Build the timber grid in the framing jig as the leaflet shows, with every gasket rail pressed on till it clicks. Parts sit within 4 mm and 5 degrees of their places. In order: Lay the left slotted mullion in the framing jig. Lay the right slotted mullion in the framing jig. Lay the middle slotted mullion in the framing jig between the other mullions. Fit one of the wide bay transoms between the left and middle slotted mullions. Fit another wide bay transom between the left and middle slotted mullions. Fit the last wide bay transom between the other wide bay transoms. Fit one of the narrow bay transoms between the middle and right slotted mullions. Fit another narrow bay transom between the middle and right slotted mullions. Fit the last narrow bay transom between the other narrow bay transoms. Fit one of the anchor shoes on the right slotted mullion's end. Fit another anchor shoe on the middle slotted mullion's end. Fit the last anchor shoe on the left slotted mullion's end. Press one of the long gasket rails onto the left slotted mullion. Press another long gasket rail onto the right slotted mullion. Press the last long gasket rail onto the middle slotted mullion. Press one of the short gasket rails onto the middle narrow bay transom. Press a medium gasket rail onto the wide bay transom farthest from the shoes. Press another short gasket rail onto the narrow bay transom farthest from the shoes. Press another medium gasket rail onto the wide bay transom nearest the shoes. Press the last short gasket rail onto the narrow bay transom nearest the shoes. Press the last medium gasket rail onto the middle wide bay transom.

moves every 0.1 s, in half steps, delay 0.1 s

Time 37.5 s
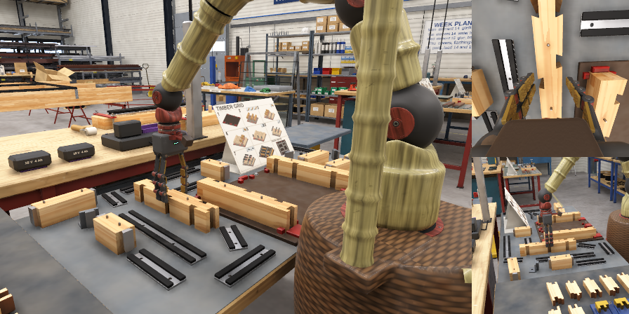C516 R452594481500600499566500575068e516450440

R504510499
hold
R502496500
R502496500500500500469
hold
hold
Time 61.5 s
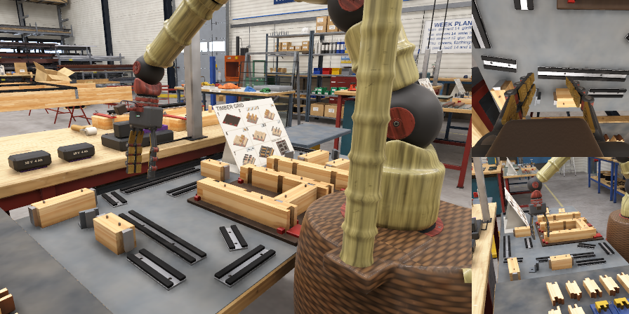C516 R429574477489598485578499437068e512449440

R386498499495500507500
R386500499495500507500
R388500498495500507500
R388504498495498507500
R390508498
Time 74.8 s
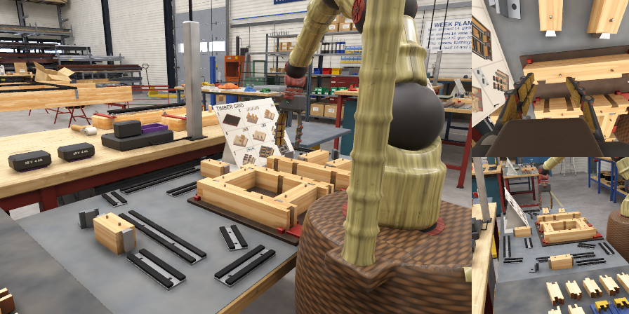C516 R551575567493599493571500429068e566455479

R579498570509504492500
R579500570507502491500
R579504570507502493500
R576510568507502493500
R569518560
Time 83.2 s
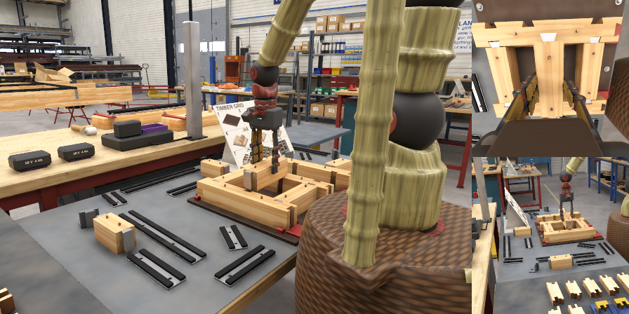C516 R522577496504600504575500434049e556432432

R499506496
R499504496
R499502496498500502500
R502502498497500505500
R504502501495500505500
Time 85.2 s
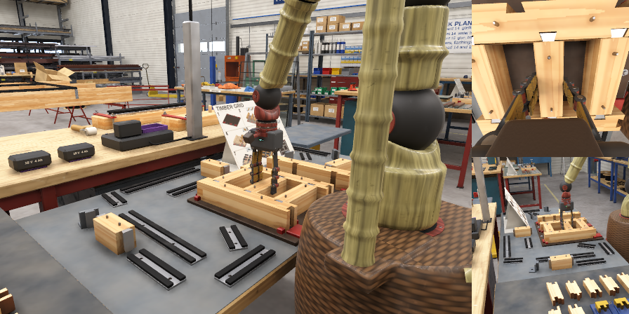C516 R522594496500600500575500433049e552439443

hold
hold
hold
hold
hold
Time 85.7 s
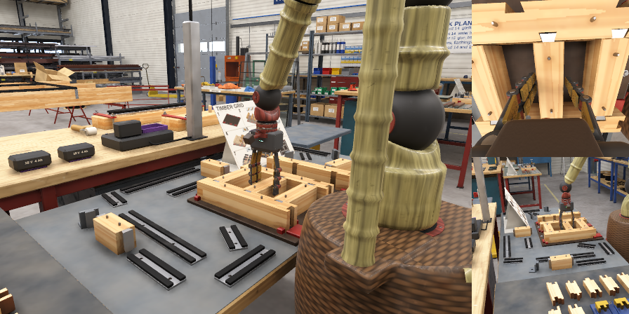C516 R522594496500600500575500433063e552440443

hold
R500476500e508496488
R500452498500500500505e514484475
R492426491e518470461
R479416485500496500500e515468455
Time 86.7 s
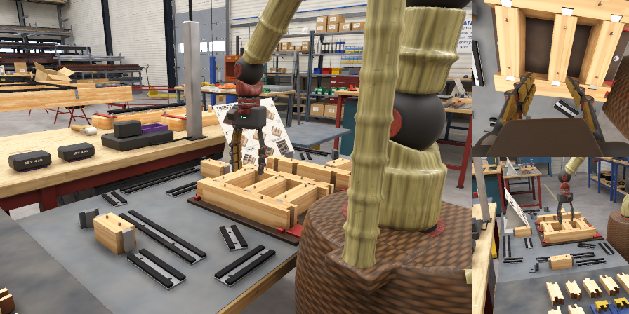C516 R506575487500600500586500449068e554433429

R429496453498460502500
R428498455498462502500
R428498455498462502500
R427498453498460502500
R427500453498460502500
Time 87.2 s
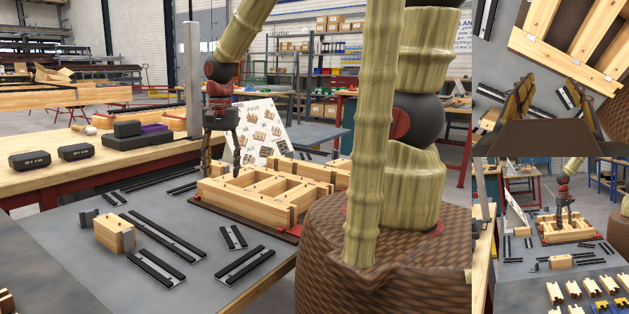C516 R487574475500600500598500482068e546433426

R427500453498460502500
R428500455500460502500
R429500453500460502500
R427498453498462502500
R428498455498462500500
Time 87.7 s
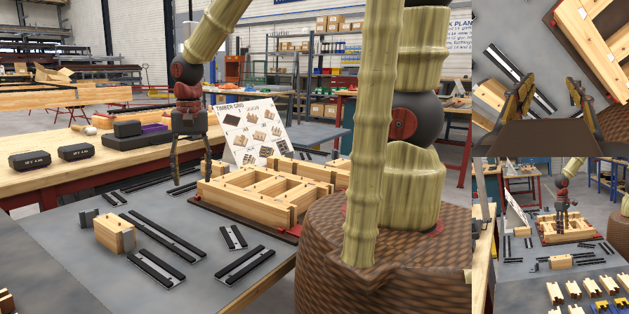C516 R467575463500600501598500518068e536436423

R428498455498460500500
R428498455498460502500
R428498455498462502500
R430498455498462502500
R430500455500462502500
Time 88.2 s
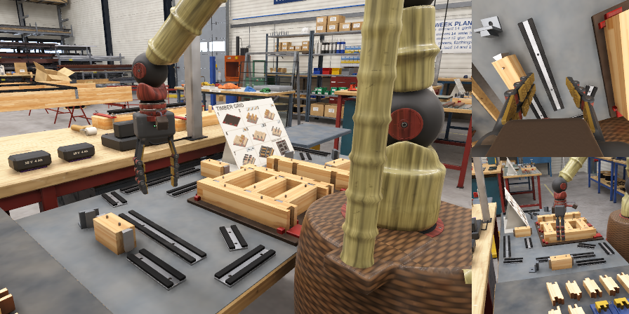C516 R447575451501600500586499551068e525440421

R427502453500462502500
R423506452498464502500
R425518452498474502500
R434528458498486502500
R459532472
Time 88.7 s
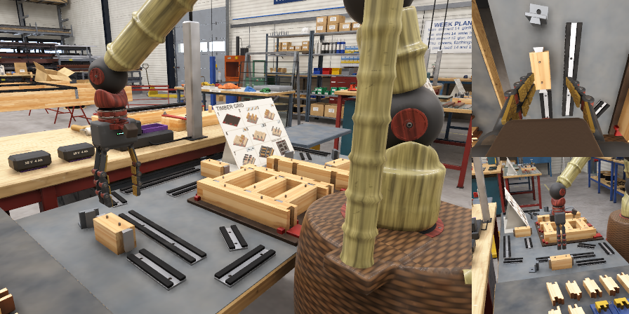C516 R427578439501600500567500574068e512447418

R486528488
R504518499
R504502501500500502500
hold
hold
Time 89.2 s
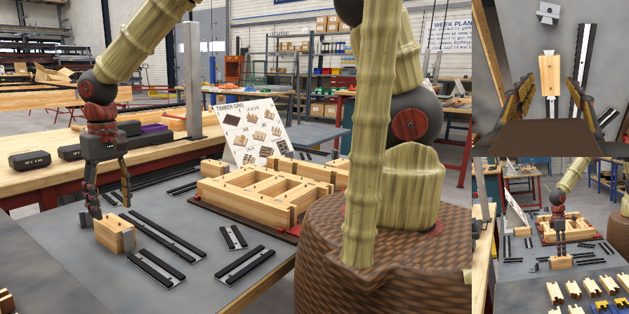C516 R423583436500600500566500575068e506451417

R504514499
R506530497
R506544497
R504544497500500502500
R504540499
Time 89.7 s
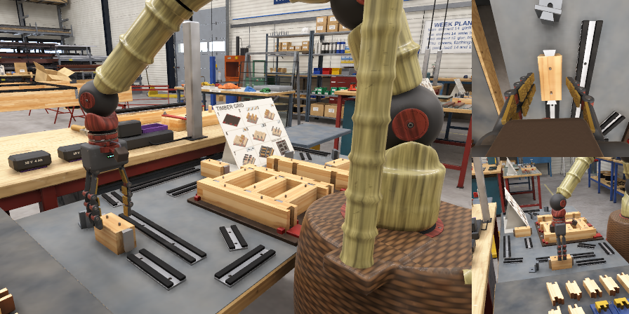C516 R424591436500600500566500575068e504454417

R504526499
R504512499
hold
hold
R502494500500500500469
hold
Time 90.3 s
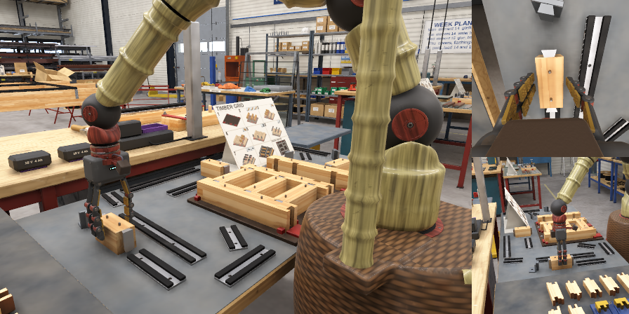C516 R424596436499600500566501575068e501457418

hold
hold
hold
hold
hold
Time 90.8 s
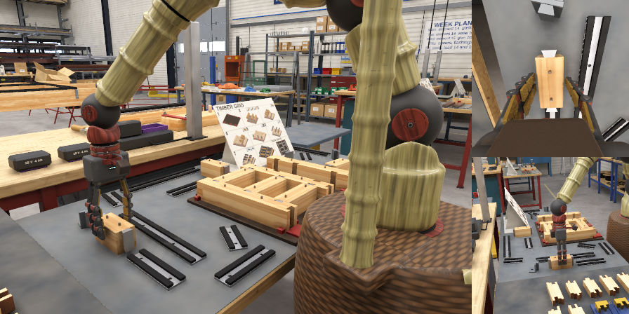C516 R424596436499600500566500575060e501457418

hold
hold
hold
hold
hold
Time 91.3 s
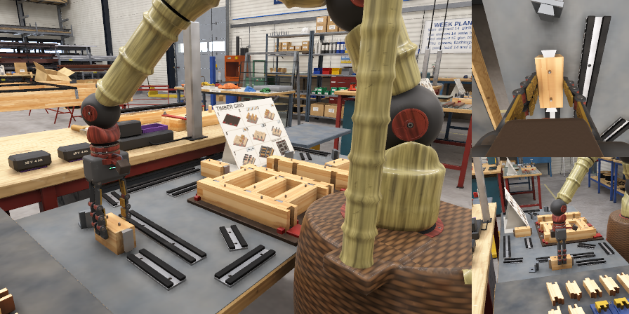C516 R424596436500600500566500575049e501457418

hold
hold
R502478500
R502454502
R505422507500502502500
R516406513500506500500
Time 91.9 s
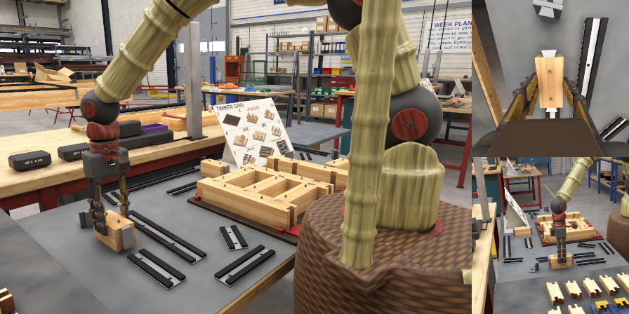C516 R423592436499600500566500575049e503455418

R529400528500514498500
R542410544500522498500
R555428562498528498500
R567448572498532498500
R574468579500534498500
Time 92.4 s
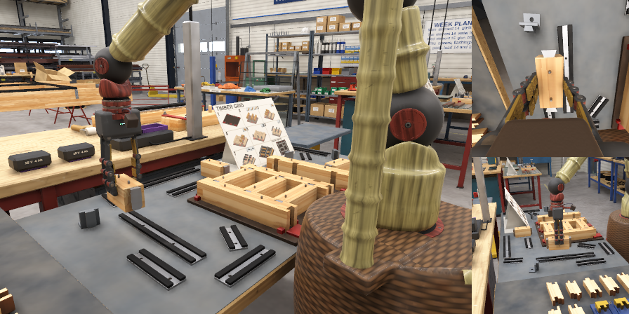C516 R432571445499600499577501564049e516443419

R576482581500534498500
R576492581499534496500
R576494581499534496500
R576496581500534498500
R579496582500534498500
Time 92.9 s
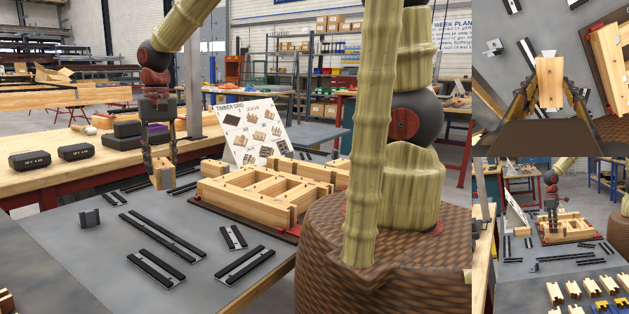C516 R451566466500600498593501538049e527438426

R579496582500534498500
R577496583500534498500
R576496581500534500500
R576496581500534500500
R579496582500534498500
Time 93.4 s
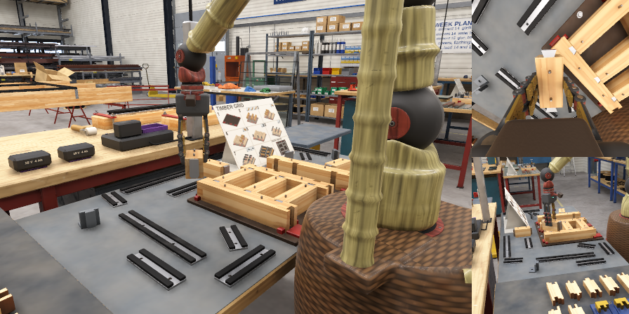C516 R470567488499600496600501508049e536437435

R579498582500534498500
R577498583500534498500
R576496581500534500500
R576496581500534500500
R576496581500532500500
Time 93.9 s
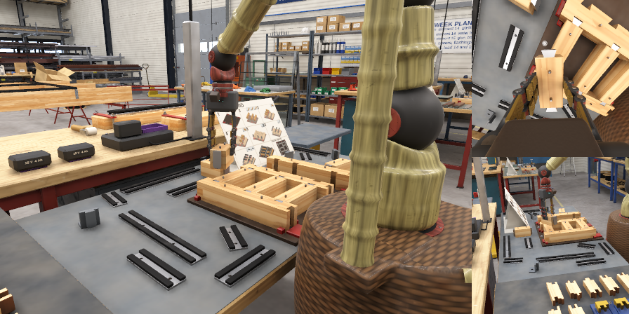C516 R490567509498600495597501477049e543438444

R577496583500532500500
R577496583500534500500
R577498583500534500500
R576498581500532500500
R576502581500528498500
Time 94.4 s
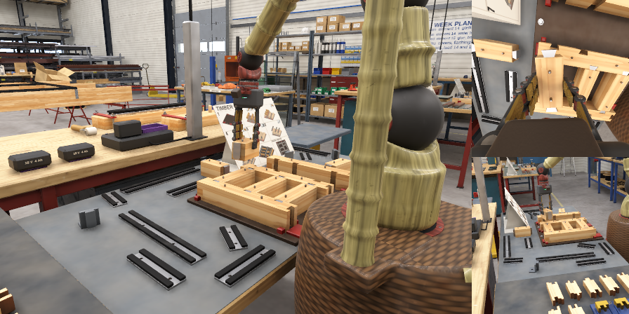C516 R509567531495600494586501448049e550441455

R572506579500524500500
R565518572500514500500
R557528560502506500500
R534532535
R512528512
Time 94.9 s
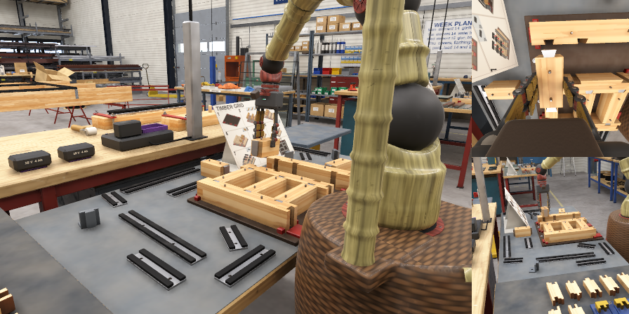C516 R527571551494600493575500434049e556448468

R500514498502500498500
hold
hold
hold
R500496498
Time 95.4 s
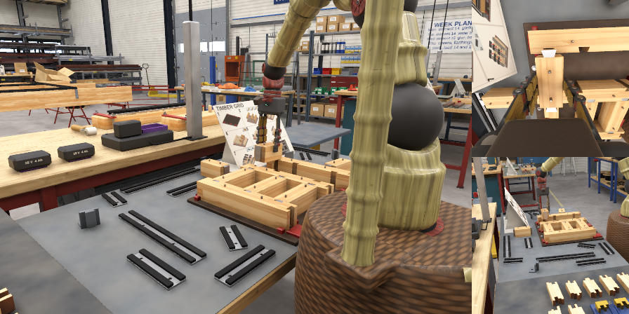C516 R529575553495600494575500434049e557450471

hold
R497496496
hold
R497494494
R499494496
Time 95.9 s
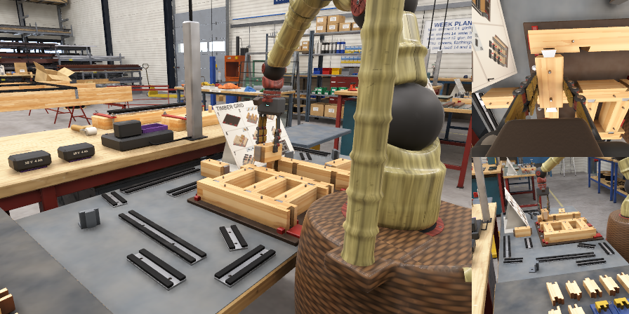C516 R529576553495600494575500434049e556451471

hold
hold
R500498498
R500500498500502502500
R500502498
R500504498
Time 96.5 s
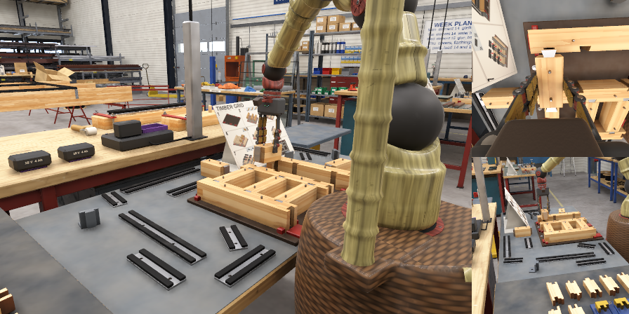C516 R528576553494600494575500433049e556451471

R500506498
R502506498498500502500
R502504498
R504502499502500500500
R502502500505500495500
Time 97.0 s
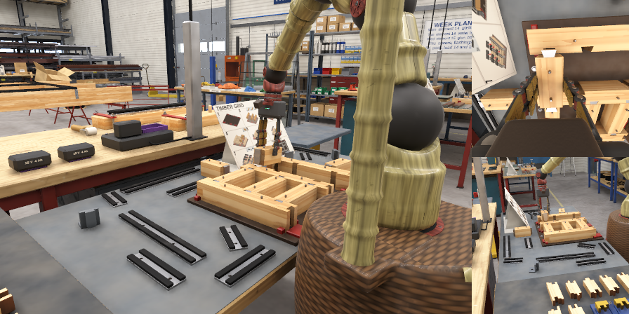C516 R529579553493600493575501433049e557452472

R499502496507500493500
R497504494509500492500
R497506494507500495500
R497504496505500495500
R499500496
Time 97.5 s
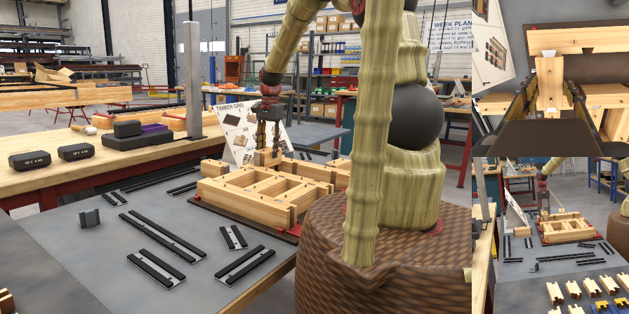C516 R528581553498600499575501433049e555452470

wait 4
R502494498
hold
hold
R502508498
R502522498
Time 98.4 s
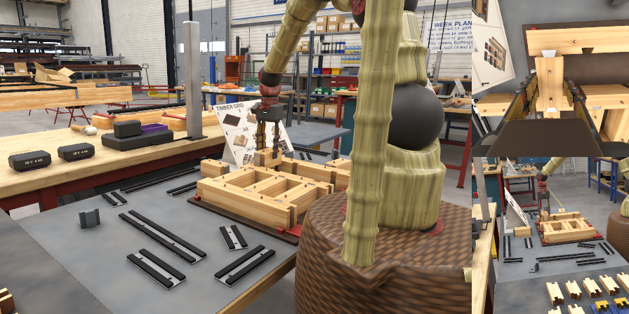C516 R528581552499600500575501434049e555451470

R502532498
R500532498
R500530498
R501526496
R501520496502500500500
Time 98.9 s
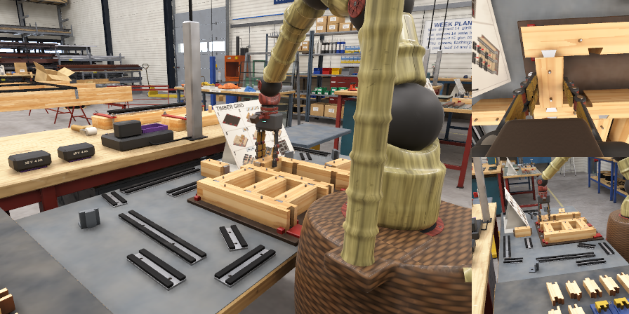C516 R528590552500600500575500434049e554455473

R500514498502500500514
hold
hold
hold
hold
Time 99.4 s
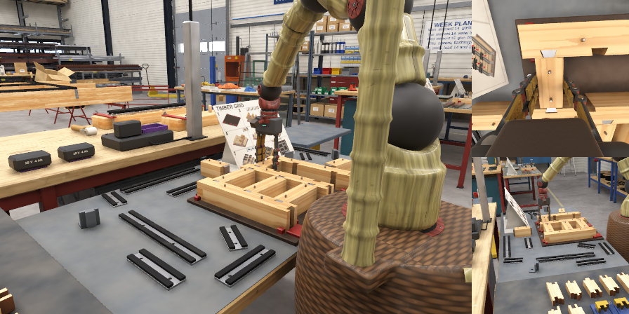C516 R528593552500600501575501434053e553457474

hold
R501496496
hold
hold
hold
R500476498
